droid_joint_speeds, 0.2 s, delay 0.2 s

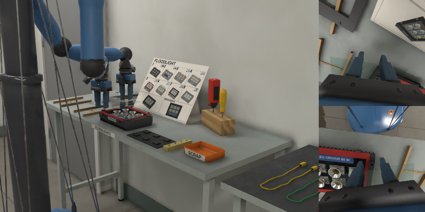R joints -36 -16 109 0 -94 36, 280 -68 77, -2 -1 -100, 0 100 -1, 40. L joints -36 21 67 0 -87 -144, 475 -67 82, 2 0 -100, 1 -100 0, 40. Torso joints 816. Base. Camera -1093 -1305 557, 81 53 -26, 55 -84 0

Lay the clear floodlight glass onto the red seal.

[0.00, 0.00, 0.00, 0.00, 0.00, 0.00, 0.58, 0.00, 0.00, 0.00, 0.00, 0.00, 0.00, 0.58, 0.000, -0.050, -0.028, -0.49]
